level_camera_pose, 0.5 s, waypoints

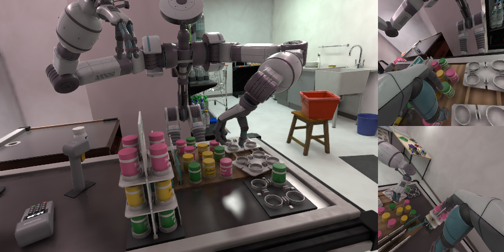R -224 -20 799, 0 100 0, 59 0 -81, 119, tips 21 -14 152, 30 130 154, 6 130 155. L 152 341 804, 1 100 1, 84 -1 -55, 52, tips 21 -22 153, 30 -94 154, 5 -94 154. Camera 469, -2 31 95, 100 7 0
R444495450500600500559500419119t500500500i500500500m500500500 L538585451501600501584499445052t500500500i500500500m500500500

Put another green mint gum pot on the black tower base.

R444495450500600500558500419119 L526588462500600501586500449053t500501500
